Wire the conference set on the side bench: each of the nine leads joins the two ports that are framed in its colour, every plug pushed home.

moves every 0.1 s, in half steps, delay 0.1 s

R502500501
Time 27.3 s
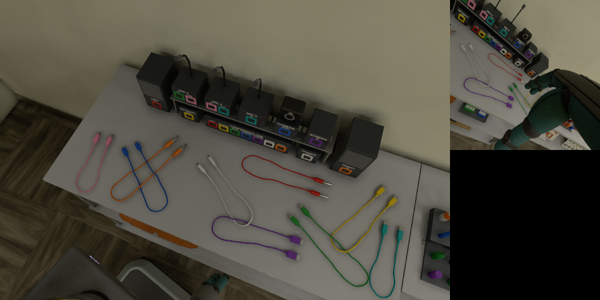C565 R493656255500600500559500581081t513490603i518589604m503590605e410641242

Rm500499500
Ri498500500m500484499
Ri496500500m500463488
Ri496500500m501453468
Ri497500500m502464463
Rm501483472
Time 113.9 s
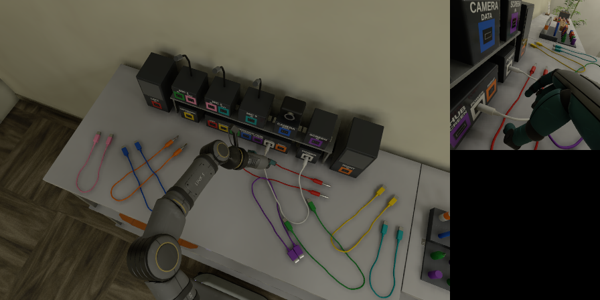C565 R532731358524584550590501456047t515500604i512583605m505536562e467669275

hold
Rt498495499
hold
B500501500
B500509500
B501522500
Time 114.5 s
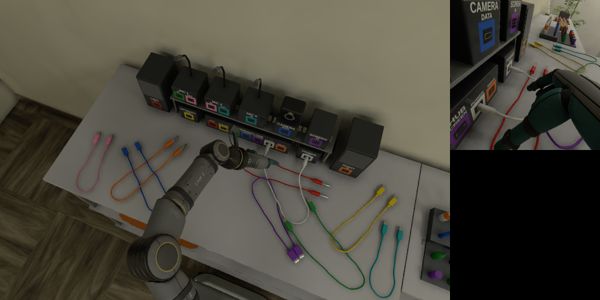C565 R531731358524584550590501456061t513489603i512589604m505536562e466669276

B502538500
B502550500
B502556500
B502557500
B502552500
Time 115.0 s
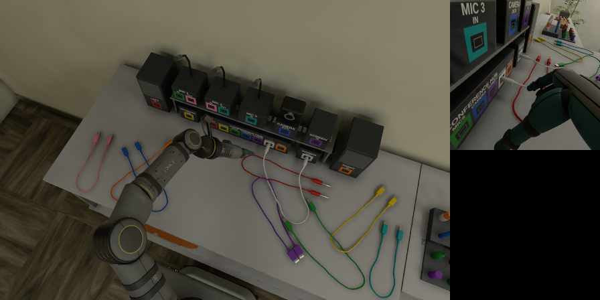C565 R507731369524584550590501456061t513489603i512589604m505536562e443669286

B502543500
B502529500
B501514500
hold
hold
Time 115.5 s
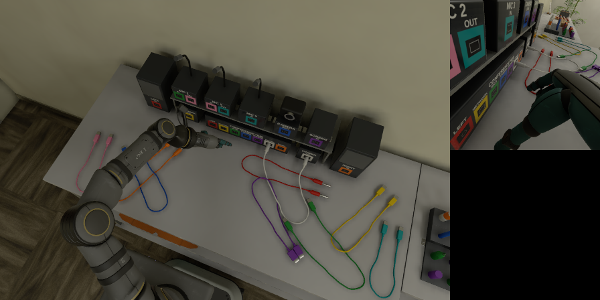C565 R495731374524584549590501456061t513489603i512589604m505536562e431669292

hold
hold
hold
hold
R488500497502502499500t500504501i500498501
R470500493503506498500t500510501i500493501
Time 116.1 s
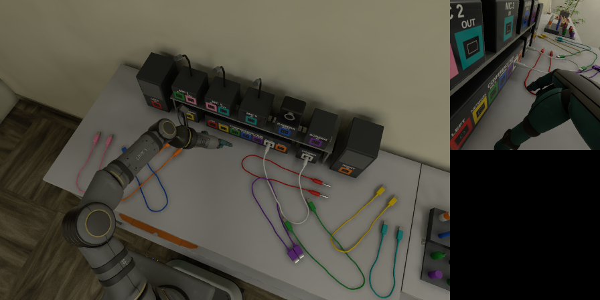C565 R495731374524583550590501456061t513489603i512589604m505536562e430669292

R439500485506512498500t500513501i500489501
R416500480509516496500t500511501i500488501
R395500476511520494500t500508500i500488500
R385500473511522492500t500505499i500488500
R380502472511524492500t500503498i500489500
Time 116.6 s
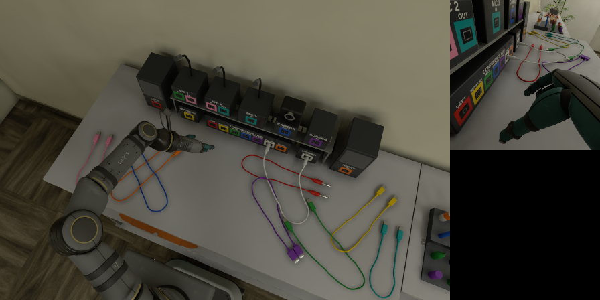C565 R478731370532579552584501446037t513505606i512572605m505536562e420672285

R380506472511524492500t500507499i500495500
R386512475511522492500t500510500i500495500
R396516478508520491500t500501500
R421518484505516494500t500509499i501486498m500500499
R447516489505512496500t500502500i500498500m500500501
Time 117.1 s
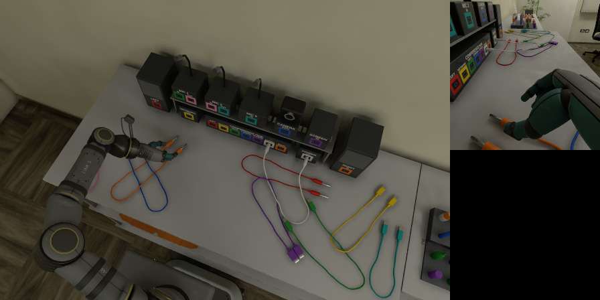C565 R453733365547572551574500433025t513512605i513563605m505536562e411681281

R474510495t500504500m500500501
Rt500502500m500500501
hold
hold
hold
R516506505i500498500
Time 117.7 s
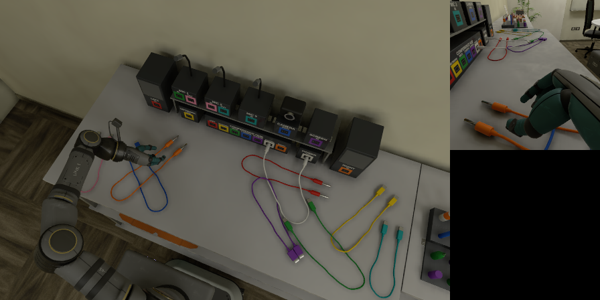C565 R448734364549571551571501430019t513517604i513561605m505536563e410683282

R534516512t500505500i501494499m500500499
R554528519500502500500t500502500i500498500m500500499
R562536523t500503500i500497500
R552540519t499500500i499502500m500500501
R531538512i500501500m500500501
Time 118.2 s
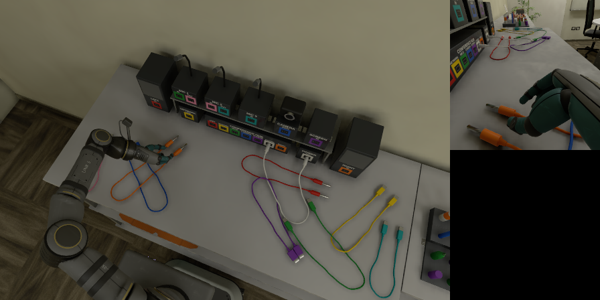C565 R457740367550571550571501429015t513520604i513558605m505536562e412686287

R514530505500500500500
R506518501
R503510500
hold
hold
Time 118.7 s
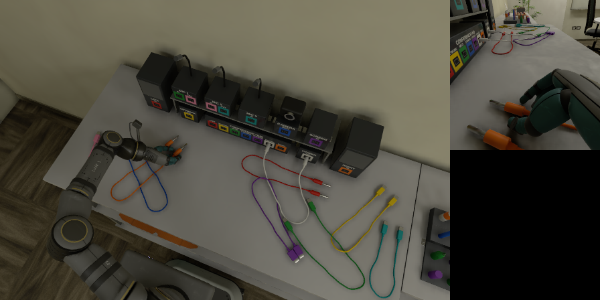C565 R459745368550571550571500429015t512520604i513559605m505536563e413688288

Rt500502500i499498500
Rt500504500i500496500
Ri500495500
Rt500504500i500495500
Rt500503500i500495500
Rt500503500i500495500
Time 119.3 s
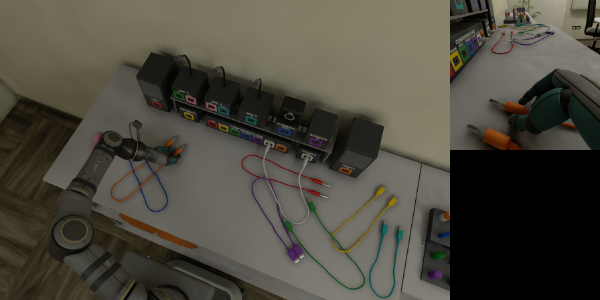C565 R459745368550571550571500429008t513524604i513554605m505536563e413688288

Rt500503500i501495500
Rt500503500i501494500
Rt499502500i500497500
Rt500503499i500496498m500500499
Rt500508498i501492497m500500498
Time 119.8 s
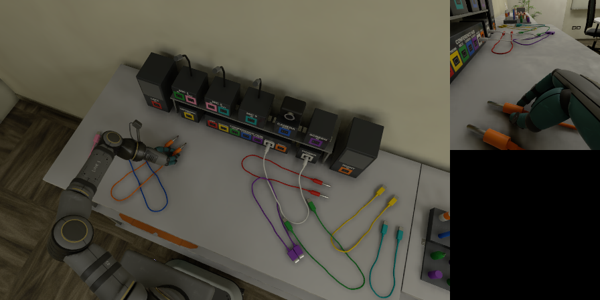C565 R459745368550571550571500429004t513526605i513549606m505536563e413688288

Rt501512496i502488495m500500497
Ri502489496
Rt501512496i502489496m500500497
hold
Rm500500497
Rt500507498i501493498
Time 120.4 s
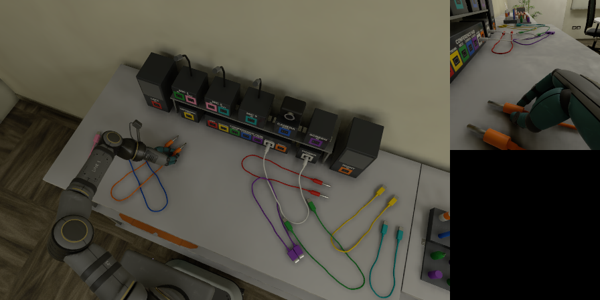C565 R459745368550571550571500429003t513527604i514548605m505537558e413688288

Rt500505499i501495499m500500497
R502498499t500507498i501493498
R503492500t501512496i502488495
R503480500t501514495i502486494m500501498
R504458499t502515495
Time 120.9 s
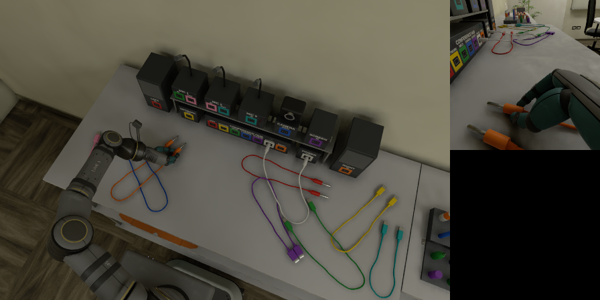C565 R459744368550571550571500429003t513527604i514548605m505537555e413688288

R508436497500498500500m500501498
R520412493
R529394489500496500500
R545386484500494500500
R554386479500492500500
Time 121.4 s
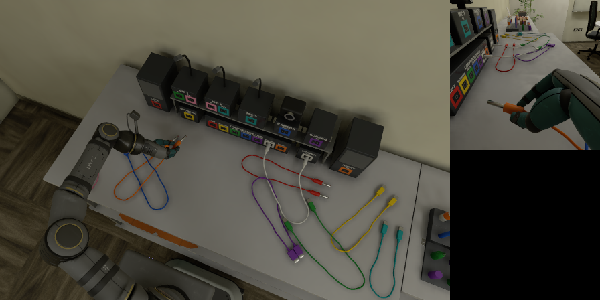C565 R464724366548571551572501431003t513527604i513548605m505538553e415676283

R571394475500492500500
R583402471500492500500t502516494i503485494
R594410465499492498500t502519493i503482493
R598416464499492498500t503522491i504479490
R601424462500492500500t503520492i502480491
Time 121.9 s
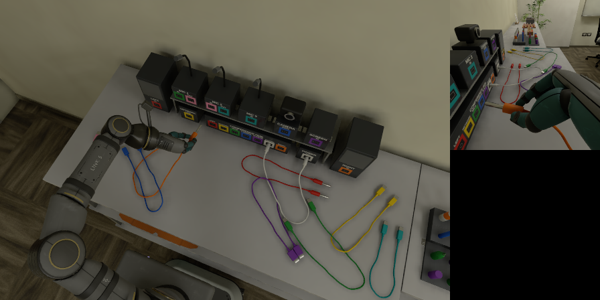C565 R482702360545571554577500436002t512528604i516548605m505538553e421661274

R606432461500492500500t504514495i500487494m500500499
R612448459500492500500i502487495
R619464456499492498500
R624478455500492500500
R625486454500492500500
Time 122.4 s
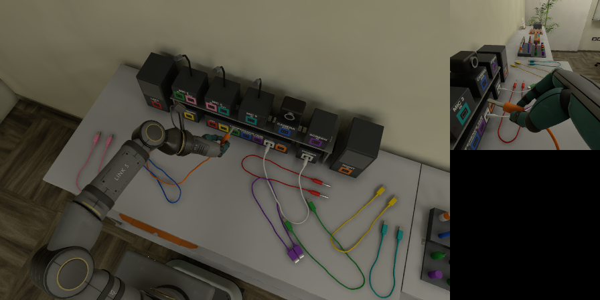C565 R507691351541571557581500441003t514528604i513548605m505538552e431652268

R625492454500492500500e552470489
R625498454500492500500t501515495i503484494e557474493
R625510454500492500500e559478499
R625520454500492500500t501518494i503481492e560484503
R623526454502492499500t501522491i503479489m500500501e563486508
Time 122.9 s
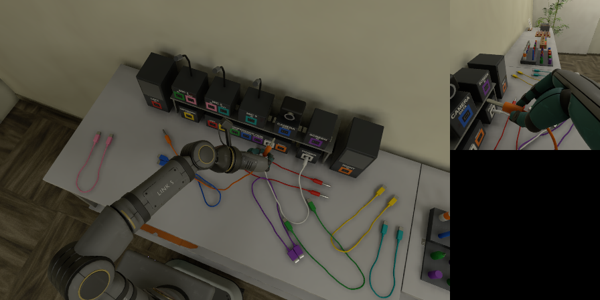C565 R535692341537572559585501447003t514528604i515548606m505538552e444646267

R623530454502492499500t502525489i503476487
R619538456500492500500t503527487i503474485
R613546458500492500500t504530485i505472484
R603564464499492498500
R592580466500492500500
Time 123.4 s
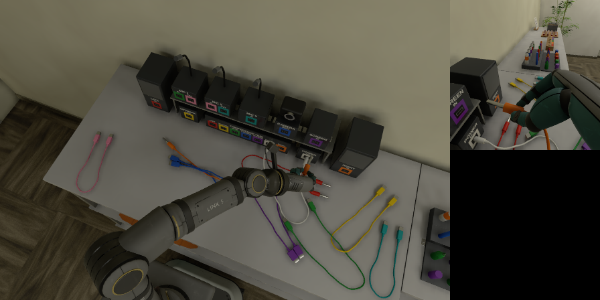C565 R560702331533572562588500452002t513528604i514547605m505538553e459645272

R585596470500492500500
R581604472500492500500
R579606479500492500500
R579606486500492500500
R579600506501492502500
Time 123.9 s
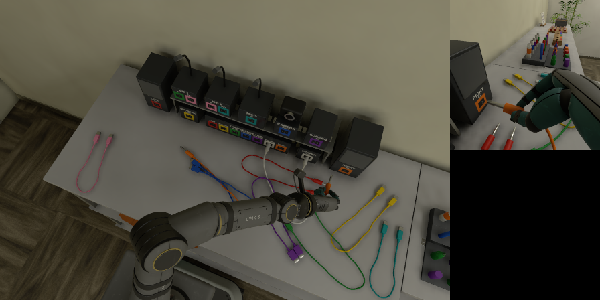C565 R579723325529572563591500458002t513528604i513547605m505538553e476653282

R575592524501492502500
R565576541501494502500
R550556547500496500500
R533536541
R518520531
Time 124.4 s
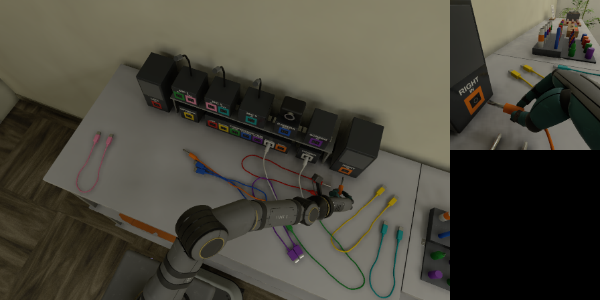C565 R592739333526572564593500462002t513528604i513547605m505538553e492665288

hold
hold
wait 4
R498500501
hold
hold
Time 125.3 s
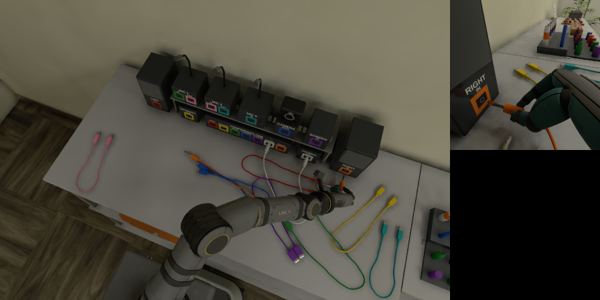C565 R593740335526572565593500462001t513528604i513547605m505538553e493667289

hold
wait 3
R498496501500504500500
R497494502498508501500
R496494505498508501500
R500496507
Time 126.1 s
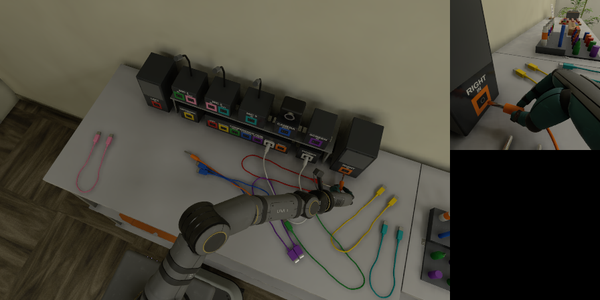C565 R592739335528572563591500459001t513528604i513547605m505538553e491667290

R503498508500502500500
R503500508
R503500508
R503500508
R503498508
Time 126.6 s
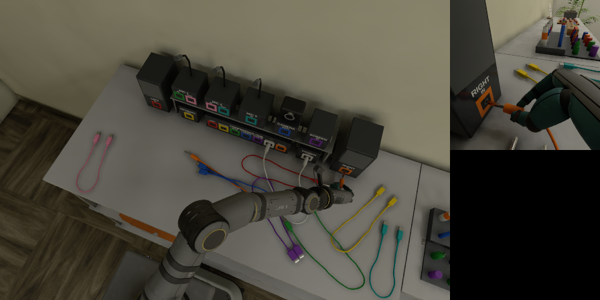C565 R593739337529572563591500458001t513528604i513547605m505538553e492668291

R503498508
hold
hold
hold
Rt505529485
Rt505528486i506474485
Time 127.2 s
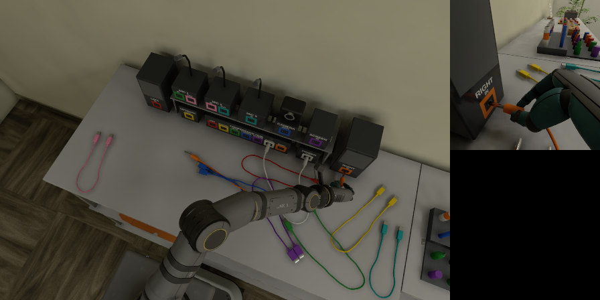C565 R593739338529572563591500458001t513528604i513547605m505538553e492669291

Rt505527487i505474486
R502500503
R505500506t503526488i505475487
R506500511
R506498511
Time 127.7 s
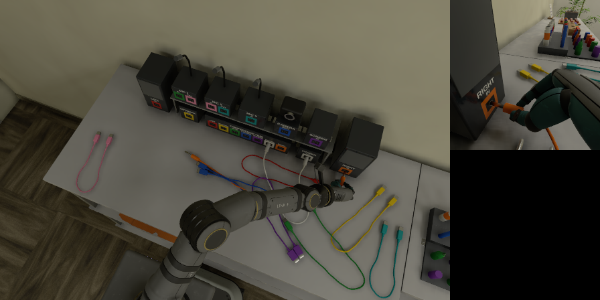C565 R594739339529572563591500458002t514529604i514548605m505538553e492670291

R505500514
R505498514i505476487
R505500516t504525488
R505500516
R504500515
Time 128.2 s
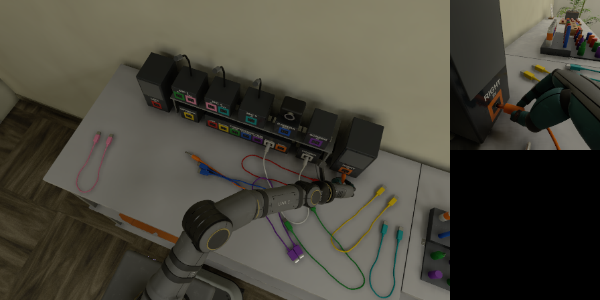C565 R595739341529572563591500458001t513529604i513548605m505538553e493671292

hold
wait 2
R501500504
R500500500t503519493i503481492
Rt501507498i501493498
Rt500499500i499500500
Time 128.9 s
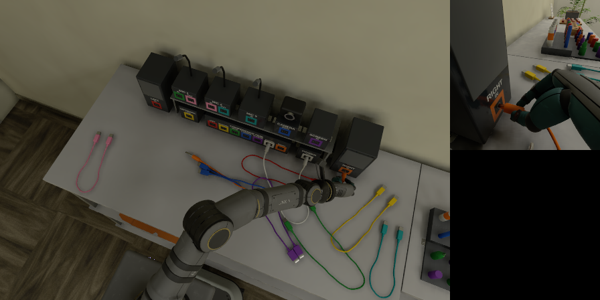C565 R595739341529572563591500458002t514529604i515549606m505538553e493671292

R501500502i498501500
R501500502t500498499i499501499
Ri500502499
Rt500496500i500505499m500500501
Rt500496501i500506500m500501503
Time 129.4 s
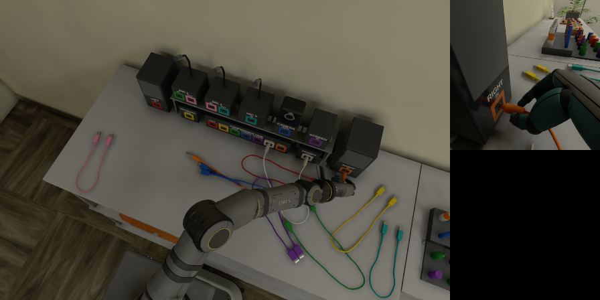C565 R595739342529572563591500458007t513525603i513552605m505538553e494671292

Rt500498501i500504500m500500504
Rm500499507
hold
Rm500500502
Rm500500502
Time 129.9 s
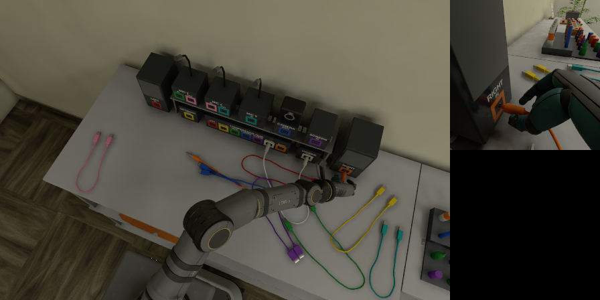C565 R595739342529572563591500458011t513523604i513556605m505537562e494671292

hold
Rm500499502
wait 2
R497500492503498500500
R495500486503494500500
R491500482502492499500
R491500482503492498500
hold
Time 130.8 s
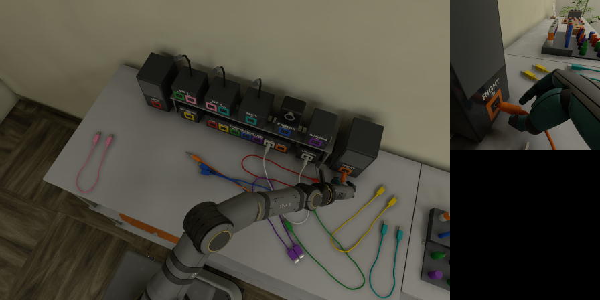C565 R594739339527571565592501461010t513523604i513556605m505536562e494669290

hold
hold
Rt500502500i500499500
Rt500505500i500496500
hold
Rt500504500i500496500
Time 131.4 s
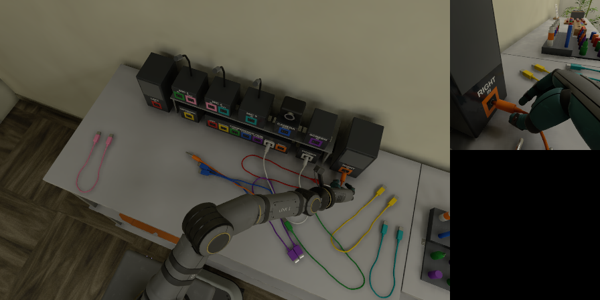C565 R593739338526570566593500463006t513527604i513553605m505536562e494668289

Rt500504500i500496500
Rt499504500i500496500
Rt499504500i500496500
Rt499504500i500496500
Rt500499500i500496500
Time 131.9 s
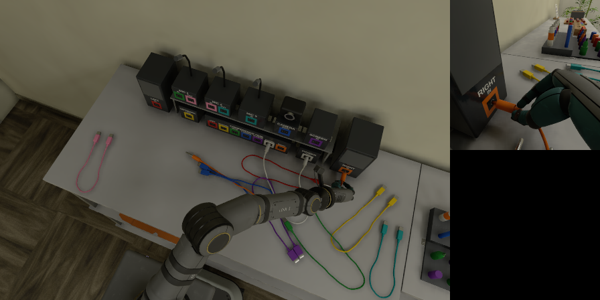C565 R593739338526570566593500463000t512531605i513548605m505536562e494668289

Rt500501500i500498500
Rt501506498i501495498
Rt502512496i502491496m500500498
Rt502515494i502488495m500500497
R501500504i502487495
R502500509t501514495i502488495m500500497
R502500513m500500497
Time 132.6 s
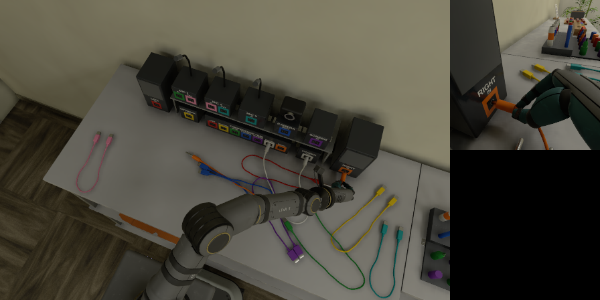C565 R593739338526570566593500462000t513533604i514546605m506536559e494669290

R502500516
R503500520t502508498i501493498m500500497
R502500523t502506498i501494498
R504502525
R504502525m500500501
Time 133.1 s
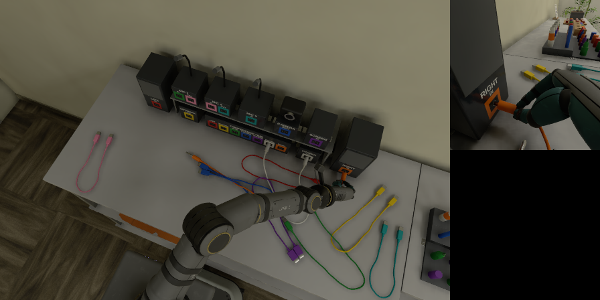C565 R594739340527571566592500462000t511533604i514547605m506537555e494670290

R504502525
R504502525
hold
hold
hold
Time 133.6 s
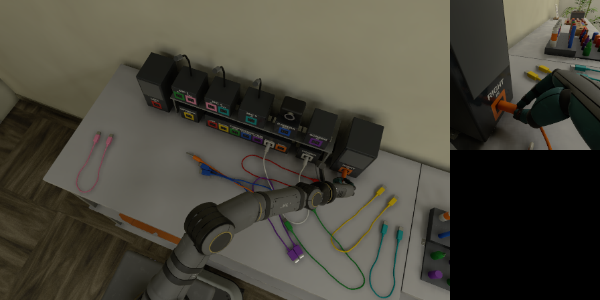C565 R595739342527571565592500462000t511533604i514547605m506537556e494671291

R500504520
R500504523
R501504524t502508497i501492497
R500504527t503509497i502491497m500500499
Rt503510497i502490497m500501499
R499504526i502489496
R500504517t503506498i501493497m500500501
R500504510t503497500i500501499m500501503
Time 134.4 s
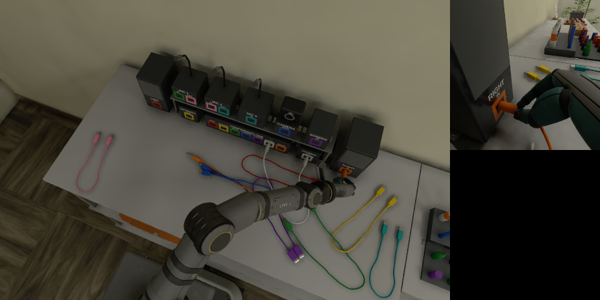C565 R595739342527571565592500461000t510534604i513547605m506537556e494671291

R500504500t502492500i499506500m500499506
R498502494t502491501i499507501
R500502493t501492501i499506501
R500500493t500496501i499505501m500500502
R500500493t500499500i500501500
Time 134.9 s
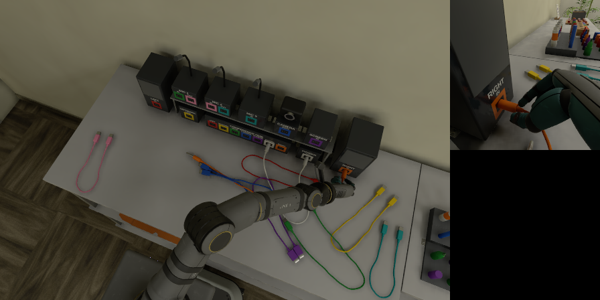C565 R594739341526570566593500463007t513525605i513554605m506536562e494670290

R498496494t500498500i500502500
R498492494t500496500i500504500
R497486492t500498500i500502500
R495480484t500494500i500506500
R490470473i500504500
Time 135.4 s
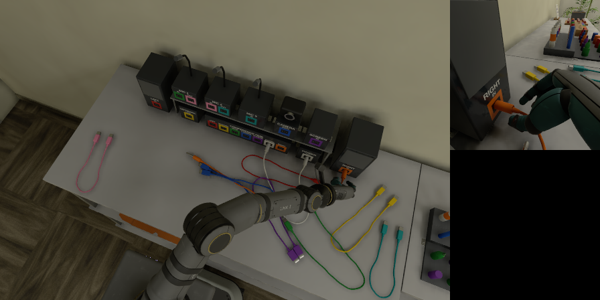C565 R594738340526570566593500463012t512522605i513557605m506537563e494668289

R484460455
R476456441
R476462441
R481472454
R490484473
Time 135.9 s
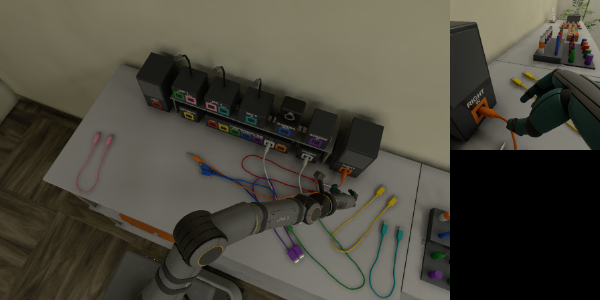C565 R590729329526570566593500463019t512517605i513561605m506537563e489658281

hold
hold
hold
R488500504500494500500
R472500509500486500500
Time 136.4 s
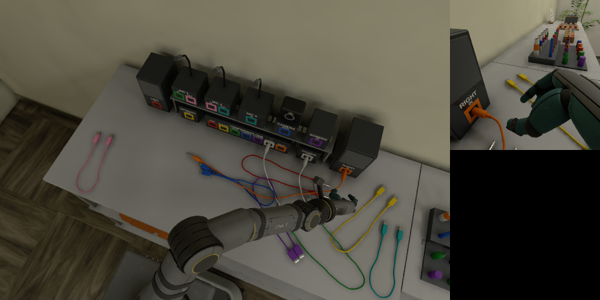C565 R588728327526570566593500463019t512517605i513561605m506537563e489656279

R442500516500474500500
R418502521500462500500
R399502525500454500500
R389502528500448500500
R384502532500446500500
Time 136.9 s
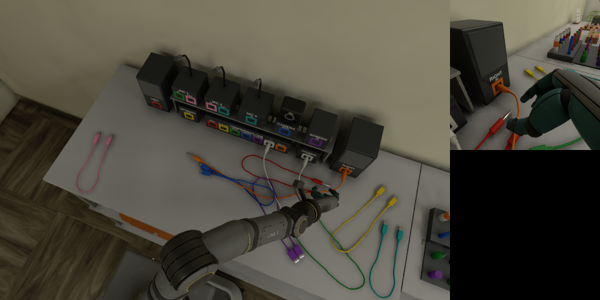C565 R570728331507570571600500490019t512517605i513561605m506537563e486650269

R384504532500444500500
R384504532500446503500
R384506532500446503500
R382504533500446503500
R383506534500444500500
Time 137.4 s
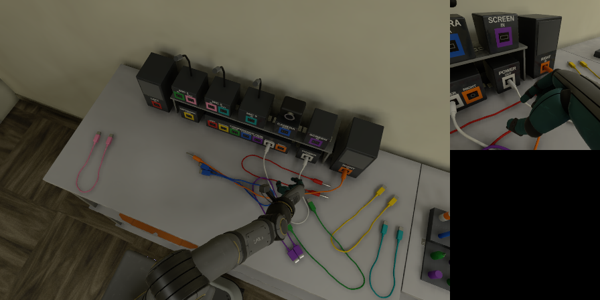C565 R543729338478571567595500532019t512517605i513561605m506537563e482646262

R383504534500444500500
R383504534501444502500
R383504534501446502500
R385504533501446502500
R385504536500446500500
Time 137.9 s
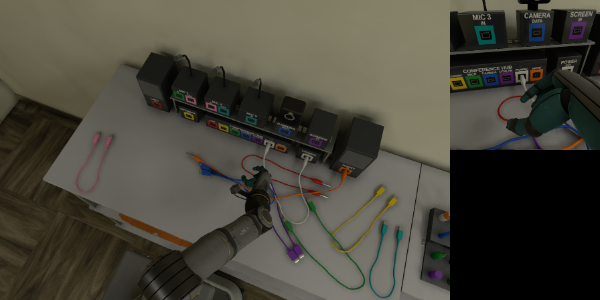C565 R516730345452570552573500568019t512517605i513561605m506537563e480645262

R386506535500446500500
R391512534500448500500
R400516530498452501500
R422518523498462501500
R448516517500474500500
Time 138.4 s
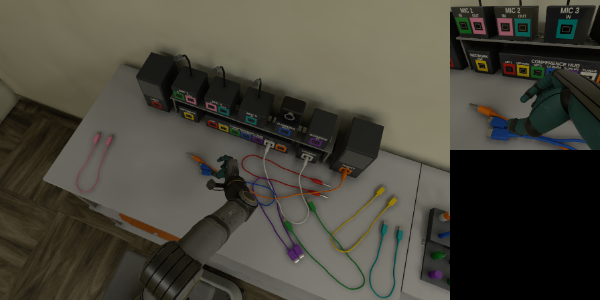C565 R491733352436571530543500590019t512517605i513561605m506537563e480647267

R473510510
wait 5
R502498499
hold
hold
R503500500
